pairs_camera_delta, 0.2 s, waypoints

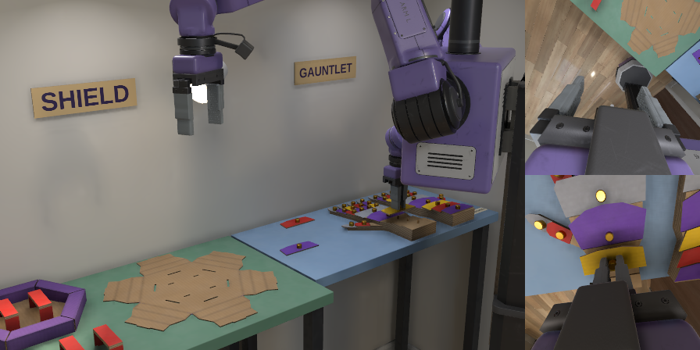R 410 88 1841, 2 96 28, 80 -18 57, 14. L -111 -95 1109, 2 96 28, 44 -26 86, 94. Base. Camera 687, -2 -96 -28

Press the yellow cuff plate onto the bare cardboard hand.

R: position x=+1 y=+0 z=+0 rotation rx=+0.0 ry=+0.1 rz=+0.1 grip=-5 | L: position x=+0 y=+0 z=+0 | base forward=+0 left=+0 turn_left=+0.0
